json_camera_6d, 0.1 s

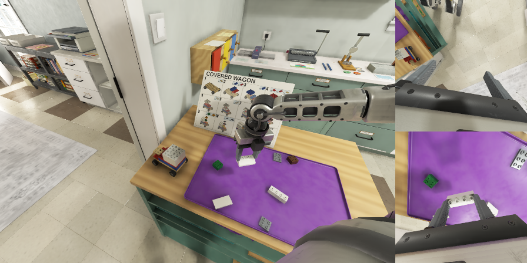R 181 90 566, 1 74 67, 99 -12 12, 56. L -395 42 159, 0 74 67, -91 27 -30, 110. Base. Head -24 42. Camera 559, 0 -74 -67
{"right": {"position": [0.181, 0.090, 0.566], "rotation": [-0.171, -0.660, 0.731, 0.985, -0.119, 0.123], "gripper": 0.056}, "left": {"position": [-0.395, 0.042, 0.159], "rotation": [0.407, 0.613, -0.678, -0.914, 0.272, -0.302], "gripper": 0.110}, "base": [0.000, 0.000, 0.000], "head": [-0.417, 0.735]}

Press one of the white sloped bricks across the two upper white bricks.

{"right": {"position": [0.127, 0.079, 0.563], "rotation": [-0.041, -0.671, 0.740, 0.999, -0.025, 0.033], "gripper": 0.046}, "left": {"position": [-0.395, 0.041, 0.159], "rotation": [0.407, 0.613, -0.678, -0.914, 0.273, -0.301], "gripper": 0.110}, "base": [0.000, 0.000, 0.000], "head": [-0.417, 0.734]}
